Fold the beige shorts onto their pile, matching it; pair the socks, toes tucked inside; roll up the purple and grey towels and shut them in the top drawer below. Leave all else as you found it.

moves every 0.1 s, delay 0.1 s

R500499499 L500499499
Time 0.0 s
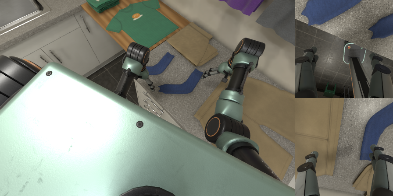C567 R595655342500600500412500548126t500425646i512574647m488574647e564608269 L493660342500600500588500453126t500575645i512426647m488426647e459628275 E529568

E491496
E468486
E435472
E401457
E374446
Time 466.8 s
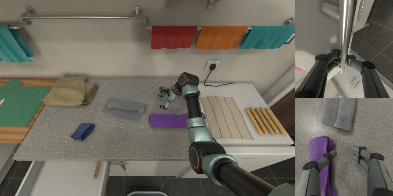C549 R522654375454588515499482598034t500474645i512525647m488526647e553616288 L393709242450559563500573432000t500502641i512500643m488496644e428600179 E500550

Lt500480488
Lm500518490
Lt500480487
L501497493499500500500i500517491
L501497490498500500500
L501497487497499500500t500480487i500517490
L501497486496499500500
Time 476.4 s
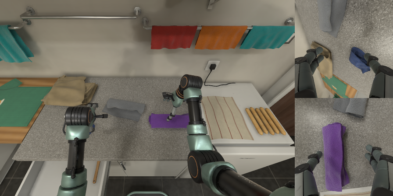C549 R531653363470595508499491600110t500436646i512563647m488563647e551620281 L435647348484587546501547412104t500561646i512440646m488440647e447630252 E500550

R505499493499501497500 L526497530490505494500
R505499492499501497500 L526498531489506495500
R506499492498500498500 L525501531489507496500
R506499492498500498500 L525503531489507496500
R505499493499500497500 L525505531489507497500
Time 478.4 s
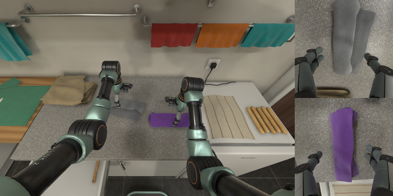C549 R537654355481598503500497600110t500436646i512563647m488563647e550622277 L463655383506600504482505402104t500561646i512440646m488440647e454603301 E500550

hold
hold
hold
hold
hold
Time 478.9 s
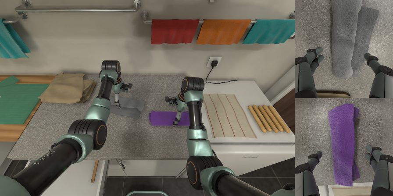C549 R537653355481598503500497600110t500436646i512563647m488563647e550621277 L463654383506600504482505402104t500561646i512440646m488440647e454602301 E500550

R500504499 L500503501498500500500
R499509499499499500500 L500507503497500500500
R498515498498499499500 L501511504495500501500
R498518498 L501515503494500501500
R499520498 L501517501496500501500
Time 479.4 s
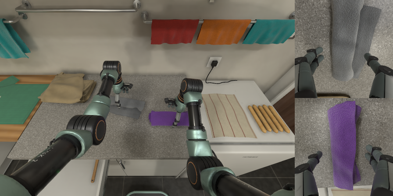C549 R537658355481598501499499600110t500436646i512563647m488563647e550622277 L463658385505600499481500402104t500561646i512440646m488440647e453594307 E500550

R500519499 L500517499
R500514499500500499500 L500514497500500500500
R500509498 L500509498
R500504498 L500504498
hold
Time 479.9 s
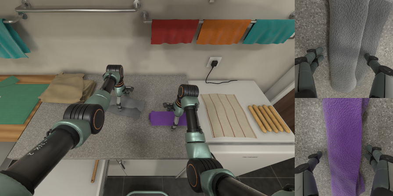C549 R537666355482598501499499600110t500436646i512563647m488563647e550622275 L463666385504600496481497402104t500561646i512440646m488440647e453590310 E500550

hold
hold
R500499499
hold
L499498497
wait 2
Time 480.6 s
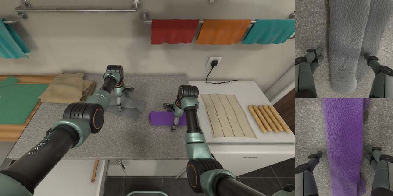C549 R537666355482598501499499600110t500436646i512563647m488563647e550622275 L463666385505600496481497402104t500561646i512440646m488440647e453591309 E500550

hold
Rt500509500i500493500m500493500 Lt500490500i500509500m500507500
Rt500513500i500489500m500489500 Lt500486500i500513500m500511500
Ri500489500m500489500 Li500513501m500511500
Rt500506500i500489500m500489500 Li500513501m500511500
Rt500504500i500489500m500489500 Li500512500m500511500
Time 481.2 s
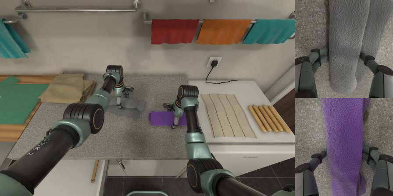C549 R537666355482598501499499600085t500448646i512550647m488550647e550622275 L463666385504600496481497402077t500548646i512454647m488452647e453590309 E500550

Rt500504500i500489500m500489500 Lt500497500i500511500m500511500
Rt500506500i500489500m500489500 L500498497499500500500t500494500i500512500m500512500
Rt500508500i500488500m500488500 Lt500492500i500512500m500512500
Rt500509500i500488500m500488500 Lt500491500i500513500m500512500
Rt500508500i500488500m500488500 Lt500488500i500513500m500513500
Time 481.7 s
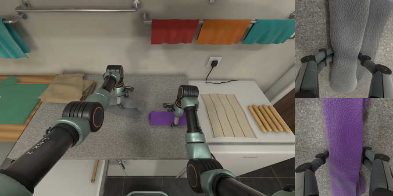C549 R537666355482598501499499600060t500457646i512533647m488535647e550622275 L463666385505600495481496402052t500540646i512472647m488469647e453589310 E500550

Rt500511500i500487500m500487500 Lt500488500i500506500m500513500
R500500499501500501500t500512499i500487499m500487499 Lt500488500i500506500m500506500
Rt500512499i500494499m500489499 Lt500487499i500504499m500506499
R500500498500500500500t500513500i500494500m500494500 Lt500494498i500507498m500506498
Rt500512500m500495500 Lt500483494i500516495m500517495
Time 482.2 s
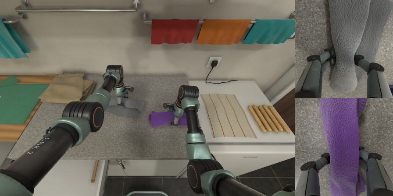C549 R537666355482598502499498600032t500472646i512520647m488521647e550623275 L463666385504600495481496402024t500523645i512482647m488481646e453589310 E500550

Rt500506499i500494499m500494499 L500499498499500500500t500474488i500524490m500524490
R500500499t500518493i500483494m500482494 Lt500473487i500524490m500523490
Rt500528487i500475490m500474490 Lt500478490i500520492m500518493
Rt500524489i500479492m500479492 Lt500483493i500516494m500515495
Rt500518492i500484494m500484494 Lt500485494i500513495m500512496
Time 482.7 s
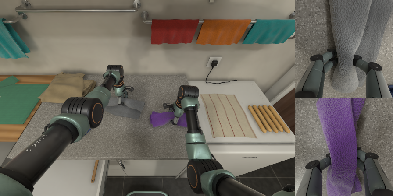C549 R537666355482598502499498600012t500482643i512511645m488511645e550623275 L463666385505600494481495402011t500518643i512489645m488489645e453586311 E500550

R500499499501500500500t500513495i500489496m500489496 L499498497499500500500t500488496i500511496m500510497
Rt500507498i500493498m500494498 Lt500491497i500509497m500508497
Rt500502500i500497500m500498500 L500496496t500493498i500507498m500506498
Rt500502500i500497500 L500498495499500501500t500495499i500506499m500504499
Lt500497499i500505499m500503499
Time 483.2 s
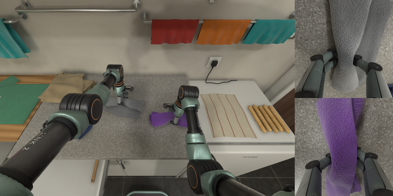C549 R537666355482598502499497600016t500480645i512513646m488513646e550623275 L463666385504600493481494402015t500520645i512488647m488488646e453583313 E500550

R500500499501500501500 Lt500497500i500504499
Rt500503499 Lt500498500m500502500e500502498
Ri500497499m500497499 Li500503499
R500500498501500500500t500502499 Lt500498499
Rt500501500i500498500m500498500 Lm500502499e500505497
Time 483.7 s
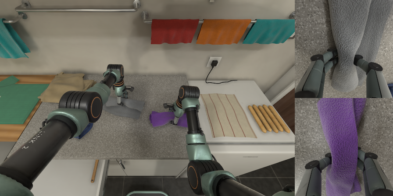C549 R537666355481598504499496600017t500479645i512513646m488513646e550623274 L463666385504600492481493402018t500522646i512488647m488487647e453581314 E500550

R500500499501500500500 L500498496i500502499e500507496
R500500499t500502500 Le500504498
Ri500498499
Rt500502500m500498499 Lt500498500
hold
Rt500501500
Rm500499500
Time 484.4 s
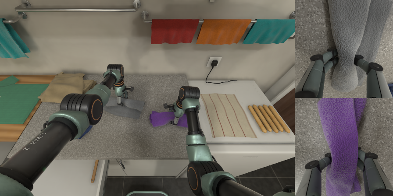C549 R537666355481598504499495600018t500478645i512513647m488514647e550623274 L463665384504600492481493402019t500523646i512487647m488487647e453583313 E500550

Ri500499500
hold
R500496499 L500494498501500500500
R500491499t500501500 L500490497502500499500
R500486499500500501500 L500485495503500499500
R500484499 L499480493
R501485499501500500500 L499478493503499500500
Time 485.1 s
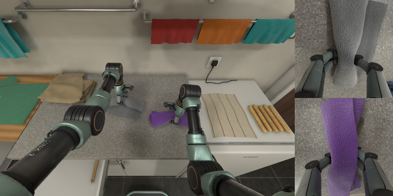C549 R537661354480598504499495600019t500477646i512514647m488514647e550623274 L463660383504600495481496402019t500523646i512487647m488487647e453594307 E500550

R501487499502500500500 L499478493504498499500
R502489498502500500500 L499479490504498499500
R503490497502500500500 L498479489503498499500
R504491497502500499500 L498481489503498500500
R504492498503500499500 L498481489503498500500
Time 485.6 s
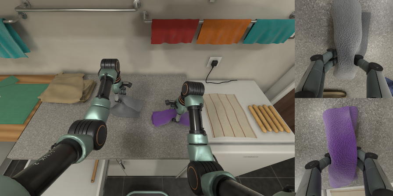C549 R538656354481598508499492600019t500477646i512514647m488514647e550623274 L462650380506600502485503401019t500523646i512487647m488487647e454604300 E500550

R504492498503500499500 L498481487
R505492497502501499500 L498482486502499499500
R505492497502501499500 L498484485503498499500
R505492497503500499500 L497486483504498500500
R504492497503500499500 L497488481506498500500
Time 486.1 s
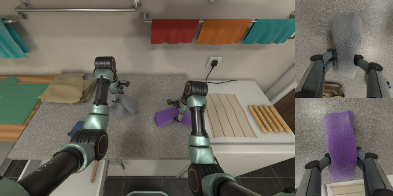C549 R541652354482598512499487599019t500477646i512514647m488514647e551624272 L461641373506599508488509401019t500523646i512487647m488487647e455610293 E500550

R504492497502500499500 L498490480508497499500
R503492497502500498500 L497492478508497498500
R503493498502500498500 L497493478508498497500
R502494498502500499500 L497495478507498496500
R502495498 L497496478506498495500
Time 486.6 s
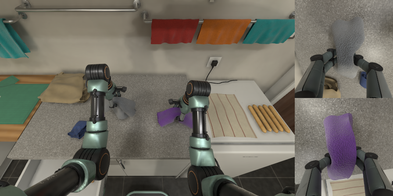C549 R542649353484597516499484599019t500477646i512514647m488514647e551624271 L460637362510597523493523403019t500523646i512487647m488487647e456619280 E500550

R502496498501500500500 L497496479505499496500
R502496498501500500500 L497496479505499496500
R503495498501500500500 L498497478504499497500m500501500
R502495498501500500500 L498497478504499497500
R502496498502500500500 L498497478503499497500
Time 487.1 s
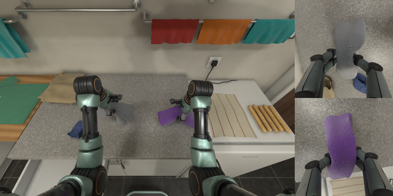C549 R543647353484597518499482598019t500477646i512514647m488514647e551625271 L459636352516594531496532405019t500523646i512487647m488487647e455625268 E500550

R502497498 L497498478503499498500
R502496498 L497498478502499499500m500502499
R501495499501500500500 L498498478502499499500
R501496499 L498498478503499499500
R501497498501500500500 L498499479504499499500
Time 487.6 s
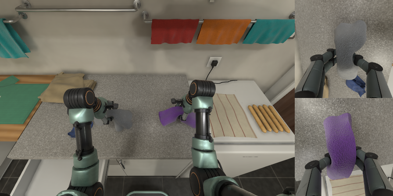C549 R544646353484597519499480598019t500477646i512514647m488514647e552625270 L458635341517592536499537407018t500523646i512487647m488487647e454629256 E500550

R502497498 L498499482503499499500
R501498498501500500500 L499499487502499499500
L500499494
hold
L500499499i500502500
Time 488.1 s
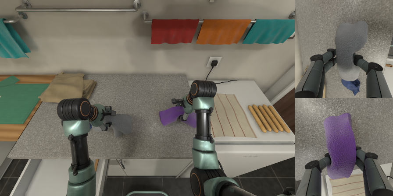C549 R545645353484597520499479598019t500477646i512514647m488514647e552625270 L458635336518590540501540408018t500523646i512487647m488487647e454630250 E500550

hold
hold
hold
R500498498 L500499499
R501498499 L500500500
hold
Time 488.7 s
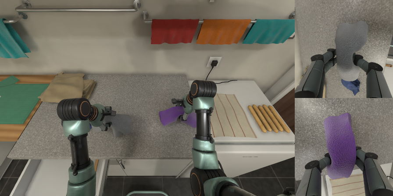C549 R545645352484597520499479598019t500477646i512514647m488514647e553625270 L457635336518590539501540408018t500523646i512488647m488487647e453630250 E500550

hold
hold
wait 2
B499500500
B492500500
R500499498 B479500500
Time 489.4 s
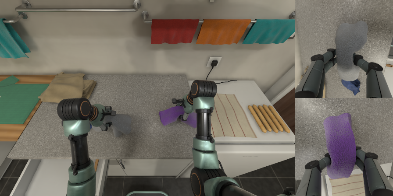C549 R545645352484597520499479598019t500477646i512514647m488514647e553625269 L457635336518590539501540408018t500523646i512488647m488487647e453630249 E500550

B464501499
B452501499
B443501499
B437500499
B437501499
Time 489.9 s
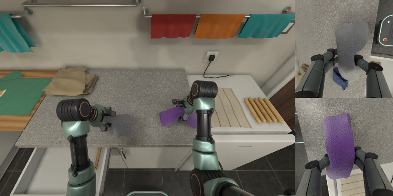C549 R545645351484597521499479598019t500477646i512514647m488514647e553625265 L458635335518590540501540408018t500523646i512488647m488487647e454630245 E500550

B443501499
B452501499
B464500499
B478500499
B492502500
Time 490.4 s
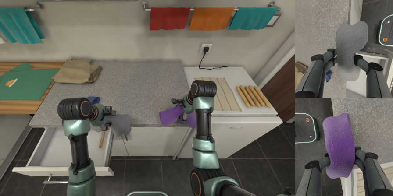C549 R545645353484597521499479598019t500477646i512514647m488514647e553625272 L458635337518590540501541409018t500523646i512488647m488487647e453630252 E500550

B496507500
B492515500
B485525500
B479534500
B474542500
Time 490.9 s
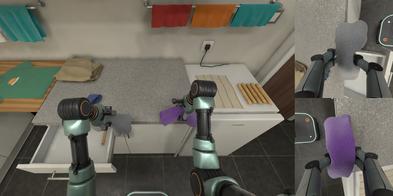C549 R544646351484597520499480598019t500477646i512514647m488514647e549625266 L457636335517590539500539408018t500523646i512488647m488487647e449630246 E500550

B469548501
B466554501
B465556500
B465558500
B464560500
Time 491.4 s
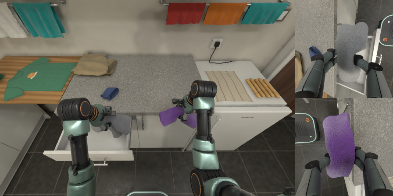C549 R545645352484597520499479598019t500477646i512514647m488514647e549625268 L457635336518590539501540408018t500523646i512488647m488487647e450630247 E500550

B464558500
B464557500
B467552500
B471547500
B476540500
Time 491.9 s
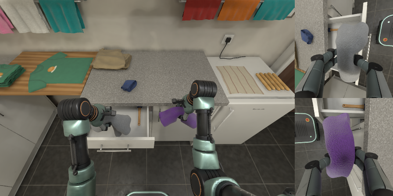C549 R545645353485597521499479598019t500477646i512514647m488514647e554625271 L458635337518590540501540408018t500523646i512488647m488487647e455630251 E500550

B480533501
B485525500
B491515500
hold
hold
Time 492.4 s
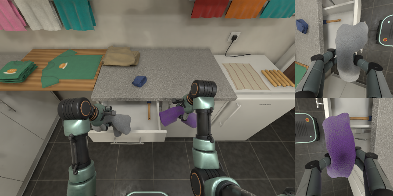C549 R546645353485597521499479598019t500477646i512514647m488514647e554625271 L458635337518590540501540408018t500523646i512488647m488487647e455630251 E500550

hold
hold
hold
hold
hold
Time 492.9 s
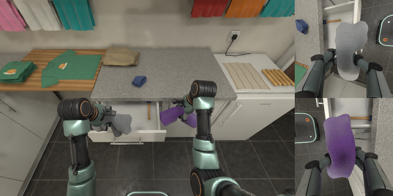C549 R545645352484597520499479598019t500477646i512514647m488514647e552625269 L457635336518590539501540408018t500523646i512488647m488487647e453630249 E500550

hold
hold
hold
hold
hold
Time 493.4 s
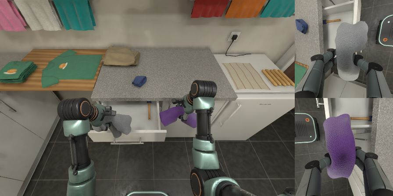C549 R545645352484597520499479598019t500477646i512514647m488514647e553625270 L457635336518590539501540408018t500523646i512488647m488487647e453630249 E500550

hold
hold
hold
hold
hold
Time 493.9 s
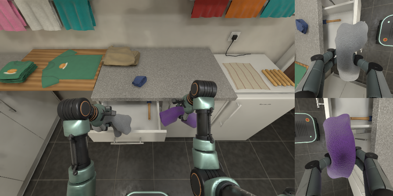C549 R545645352484597520499479598019t500477646i512514647m488514647e553625270 L457635336518590539501540408018t500523646i512488647m488487647e453630250 E500550

hold
hold
hold
hold
hold
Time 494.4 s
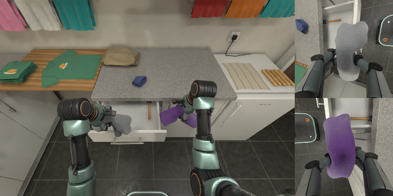C549 R545645352484597520499479598019t500477646i512514647m488514647e553625270 L457635336518590539501540408018t500523646i512488647m488487647e453630250 E500550

hold
hold
hold
hold
hold
